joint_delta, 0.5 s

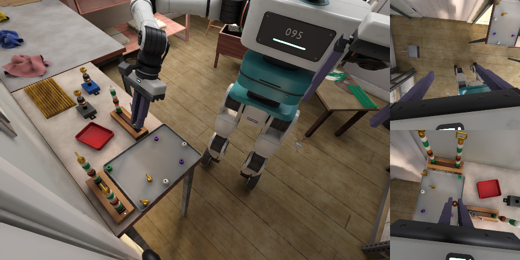R joints 89 63 -87 110 -109 81 61, 525 -321 169, 37 -8 -92, -22 -98 -1, 16. L joints 131 37 -94 99 126 -105 65, 380 159 393, 0 0 -100, 0 -100 0, 128. Torso joints 392. Base. Camera 802 9 667, -56 -25 -79, -49 87 8

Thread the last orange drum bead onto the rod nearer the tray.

R524662538590555534434496 L500500500500499500500500
